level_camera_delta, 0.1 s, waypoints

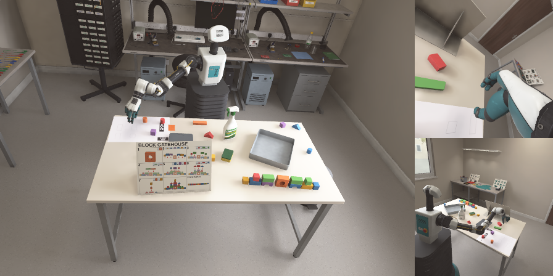R -374 1061 1424, -18 98 -6, -21 -10 -97, 51, tips 15 14 124, 24 80 126, 6 80 125, -10 40 66, -21 39 60. Base. Camera 1256, 6 63 77, 100 -10 0

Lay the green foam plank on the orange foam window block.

R537544481503482500501t500500500i500501499m500501500r500500500l500500500 B500500500
